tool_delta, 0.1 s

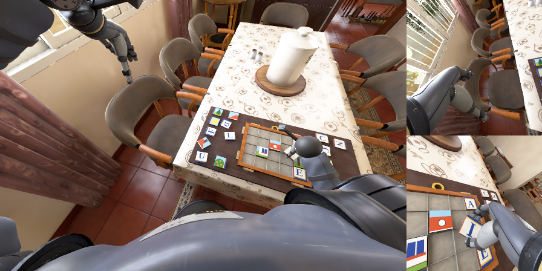R 425 582 277, 3 100 1, 84 -4 55, 51, tips 15 14 124, 24 79 125, 6 79 125, -10 42 56, -22 41 51. L -215 233 388, 0 100 0, 18 0 -98, 96, tips 15 12 123, 21 -106 124, 4 -106 125, -13 -107 122, -28 -104 102. Base. Camera 654, 0 84 54, 100 0 0

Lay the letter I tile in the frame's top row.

R544500501499502481485t501509499i500495499m500495499r499500501l501499501 L500500500 B500500500
